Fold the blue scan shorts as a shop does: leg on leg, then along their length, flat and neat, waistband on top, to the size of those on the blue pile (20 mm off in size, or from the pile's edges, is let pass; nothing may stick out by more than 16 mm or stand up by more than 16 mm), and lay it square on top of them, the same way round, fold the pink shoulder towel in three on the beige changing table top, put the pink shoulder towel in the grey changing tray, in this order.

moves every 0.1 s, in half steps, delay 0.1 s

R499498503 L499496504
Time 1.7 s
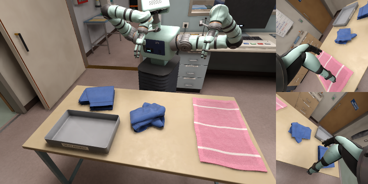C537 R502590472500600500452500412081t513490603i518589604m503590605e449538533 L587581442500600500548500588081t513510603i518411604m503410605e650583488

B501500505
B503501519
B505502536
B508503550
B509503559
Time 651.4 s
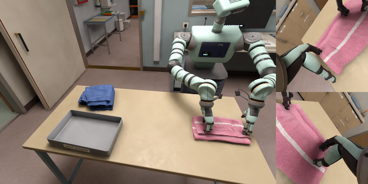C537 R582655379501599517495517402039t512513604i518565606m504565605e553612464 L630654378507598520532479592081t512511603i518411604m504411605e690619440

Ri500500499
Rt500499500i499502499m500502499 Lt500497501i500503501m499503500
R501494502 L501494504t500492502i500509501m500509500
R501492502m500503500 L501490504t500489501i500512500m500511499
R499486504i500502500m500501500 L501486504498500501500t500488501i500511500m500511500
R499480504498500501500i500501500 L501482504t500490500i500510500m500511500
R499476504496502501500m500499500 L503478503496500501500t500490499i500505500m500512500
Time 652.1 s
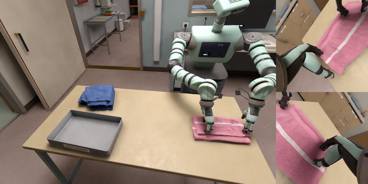C537 R582653379501599517495517402042t512513604i517567605m504567605e553611464 L630652378506598520532479592065t513500605i518424605m504421605e690619440

R499474504i500499500 L503474503494500502500t500491500i500505500m500505500
R499474504496500499500 L501474504494500502500t500497500i500504500m500505500
R500474506492500501500 L499476504492500503500i500501500m500501500
R498476513490502501500 L496480508489498504500t501490499i500507499m500505499
R496480518489502500500 L493482509489498504500t500499500i500502500m500501500
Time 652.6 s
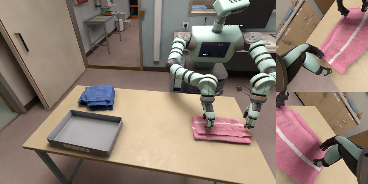C537 R581647380500599512494512401042t512512604i517567605m504567605e550610465 L630647378505599514532485593047t513491605i518431606m504432605e692618439

R494482525489502500500 L489482510489498504500t500492499i500506499m500504499
R493484530490502501500e466502518 L486484513487498505500t500502500i500499500m500499500
R492486532490502501500 L486486513487498505500t500502500
R492488532492502501500 L486490513489498504500
R493490528494502500500 L487492511492498503500
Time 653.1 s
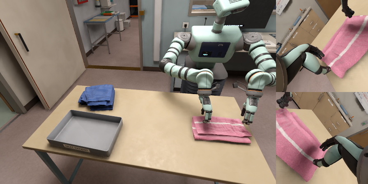C537 R579643386500600502492502400042t512512604i517566605m504567605e540611470 L627643380500600502531498595039t513486604i518435605m504434605e694620440

R493494523494502500500 L488494508494498502500
R495496517 L492496507494500502500
R500496511 L496498506
R500496506500500500500
hold
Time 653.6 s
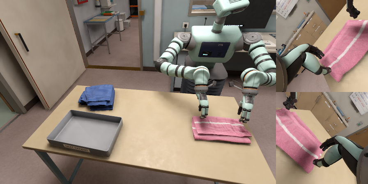C537 R578642391499600497491497400042t512512604i517566605m504566605e535612474 L624642382499600497530504595042t513488605i518434605m504433605e694622440

R501496502
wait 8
R501498502t500504500i500496500m500496500 Lt500496500i500504500m500504500
R501500502t501511499i500493500m500497500 L501500502t501489499i500507500m500503500
R501504502t500502500i500498500m500499500 L501504502t500498500i500501500m500501500
R503506501t501507499i500495499m500498500 L501506502t500494499i500503500m500502500
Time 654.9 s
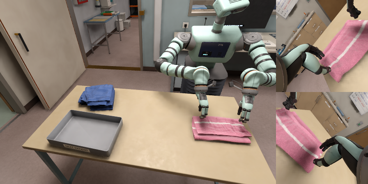C537 R578643391499600497491497400035t512516604i517563605m504564605e535612474 L623643382498600497530503595036t513484604i518437605m504436605e694622440

R503510501t500498500i500501500 L501510502t499502500i500499500
R501514502 L501514502
R500516500 L498516501
R502516499 L498516501
R503518501 L498516501499498498500
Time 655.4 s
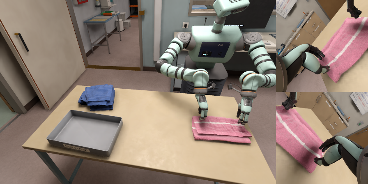C537 R578647390500600497491497400032t513518604i517562605m504562605e535614474 L623647382498600497530503595033t513483604i518438605m504438605e694623441

R503518501 L498516501
R500516500 L499518503
R500516500498500501500 L501518502
R501516502 L500516500
R500514500 L498514501
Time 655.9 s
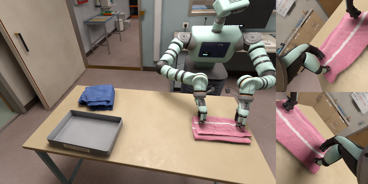C537 R578652390499600497491497400033t513517604i517562605m504562605e536617475 L623653381500600497529503596033t513483604i518437605m504438605e693626442

R502512499 L501510502
R503508501 L501508502
R501504502 L501504502
L501502502
R501500502t500499500
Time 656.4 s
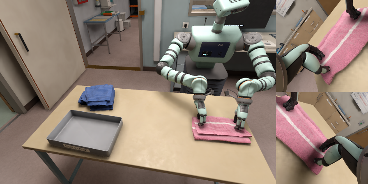C537 R578656390499600496491496400033t513517604i517562605m504562605e537619475 L622656381499600497529503596033t512483604i518437605m504438605e692627443

Rt500499501m500501501
Lt500501501
Lm499500501
Rt500498500 Li500500501
R501500502t500498500 Lt501501500
Ri501500500
R501502502 L501500502
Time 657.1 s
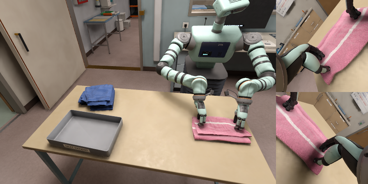C537 R578656390499600496491496400033t513517604i517562605m504562605e537619475 L622656381499600497529503596033t512483605i518438606m503438606e692627443

hold
Rt500498500 Lm500499500
Rt500497500 Li500500499
Rm499502500
Ri500500501 Lm501499500
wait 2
Lm500499500
R501502502t500504500i500492499m500496500 L501500502t500495500i500504500m500505500
hold
Rm500495500 Lt500495500
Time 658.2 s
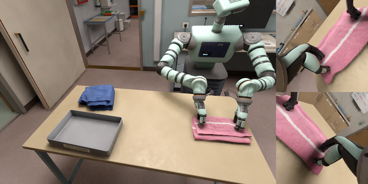C537 R578657390499600496491496400032t512517604i518561606m503562605e537619475 L622656381499600497529503596032t513483605i518438605m504438605e692627443

R501502502t500504500i500494500m500496500 Lt500495500i500504500m500505500
Rt500504500i500495500m500496500 Lt500495500i500504500m500505500
Rt500504500i500494500m500495500 Lt500494500m500505500
R501504502t500505500i500493499 Lt500494499i500504500m500506499
Rt500505500i500492499m500495500 Lt500493499i500504500m500506499
